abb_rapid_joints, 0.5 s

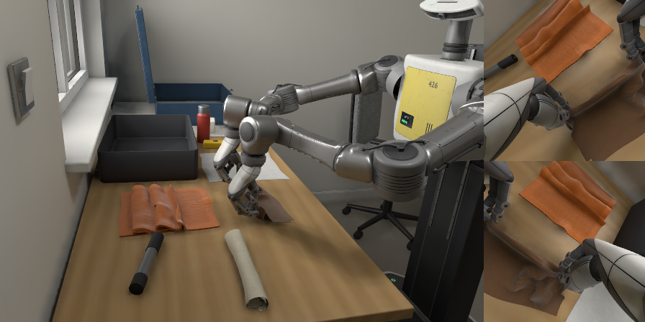R joints 63 35 -57 91 66 -93 59, 657 -112 37, -52 -2 -85, 85 3 -52, 0, tips 19 52 131, 28 63 137, 6 56 134, -11 47 60. L joints 66 34 -63 89 68 -90 62, 659 86 37, -52 2 -86, -86 3 52, 0, tips 20 -55 131, 26 -64 137, 5 -53 132, -11 -47 60. Torso joints 641. Base. Camera 953 1004 551, -24 -90 -36, -97 24 5
T_ROB_R: MoveAbsJ [62.6,35.3,-57.4,90.7,65.7,-93.3,59.2], vmax, fine, tool0;
T_ROB_R: g_MoveTo 0.0;
T_ROB_R: Set_thumb [19.1,52.4,130.7];
T_ROB_R: Set_index [27.7,63.3,136.5];
T_ROB_R: Set_middle [6.5,55.7,133.8];
T_ROB_R: Set_ring [-10.8,47.0,60.0];
T_ROB_L: MoveAbsJ [66.4,34.3,-62.5,89.4,68.3,-90.1,62.3], vmax, fine, tool0;
T_ROB_L: g_MoveTo 0.0;
T_ROB_L: Set_thumb [19.6,-55.1,130.5];
T_ROB_L: Set_index [25.8,-64.2,136.7];
T_ROB_L: Set_middle [4.7,-52.8,132.0];
T_ROB_L: Set_ring [-11.0,-46.9,60.3];
Set_torso [641.3];
Set_base [0.0,0.0,0.0];

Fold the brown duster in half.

T_ROB_R: MoveAbsJ [63.5,33.6,-57.6,85.4,66.7,-92.8,56.5], vmax, fine, tool0;
T_ROB_R: Set_thumb [23.1,82.2,112.7];
T_ROB_R: Set_index [21.2,37.9,125.1];
T_ROB_R: Set_middle [4.6,39.3,124.3];
T_ROB_R: Set_ring [-10.8,47.0,60.1];
T_ROB_L: MoveAbsJ [67.3,32.1,-62.8,83.4,69.5,-89.7,58.9], vmax, fine, tool0;
T_ROB_L: Set_thumb [22.6,-84.1,111.5];
T_ROB_L: Set_index [21.0,-38.9,125.1];
T_ROB_L: Set_middle [5.5,-40.5,124.4];
T_ROB_L: Set_ring [-11.0,-47.0,60.4];
